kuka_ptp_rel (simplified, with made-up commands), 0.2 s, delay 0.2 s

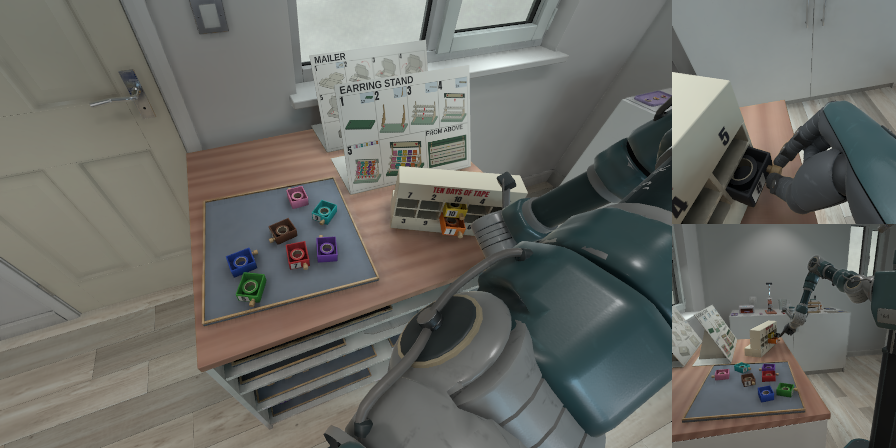R joints 35 120 -103 119 -155 62 28, 85 -670 888, 35 -54 -77, -84 -55 0, 0, tips 16 35 124, 16 56 125, 6 45 62, -10 43 56, -22 42 51. Torso joints 701. Base. Head -50 48. Camera 101 -67 1421, 43 -51 -74, -77 -64 0

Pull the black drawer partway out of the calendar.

PTP_REL {A1 -0.07, A2 0.36, A3 -0.34, A4 0.90, A5 -0.51, A6 0.36, A7 0.59}
GRIP(0.1)
SET_thumb({thumb_x 1.1, thumb_y 5.2, thumb_z -3.1})
SET_index({index_x 1.3, index_y -5.3, index_z -3.9})
